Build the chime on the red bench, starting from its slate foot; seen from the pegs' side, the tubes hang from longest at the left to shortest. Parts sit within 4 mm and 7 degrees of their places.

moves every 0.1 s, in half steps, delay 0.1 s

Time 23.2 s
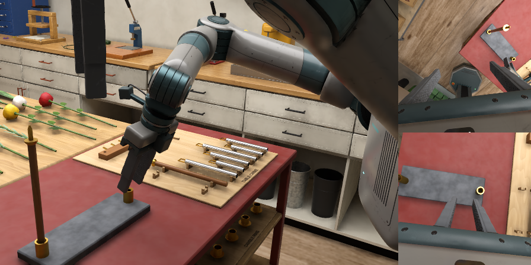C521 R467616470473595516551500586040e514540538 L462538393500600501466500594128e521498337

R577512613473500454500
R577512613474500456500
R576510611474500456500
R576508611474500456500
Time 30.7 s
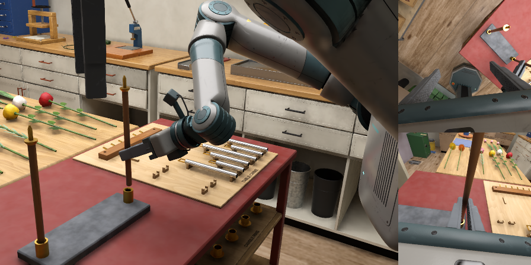C521 R459604482425548546552500585012e512529525 L462538393500600501466500594128e521498337

hold
R503498503
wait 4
R501502502
R501506502
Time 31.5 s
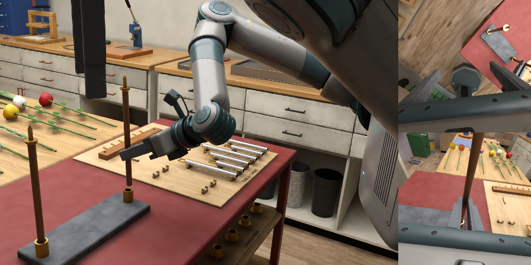C521 R459604483425548546552500585012e512529525 L462538393500600501466500594128e521498337

R501508502
R503508501499500503500
R503510501
R503512501
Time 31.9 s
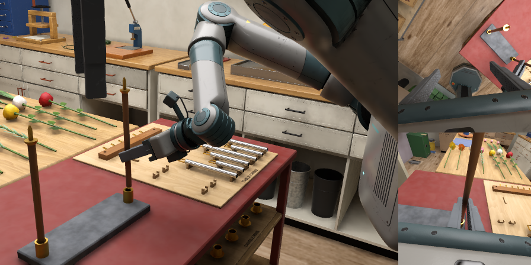C521 R459605483425548546552500585012e512530525 L462538393500600500466500594128e521498337

R503512501
R502512499
R502512499
R503512501
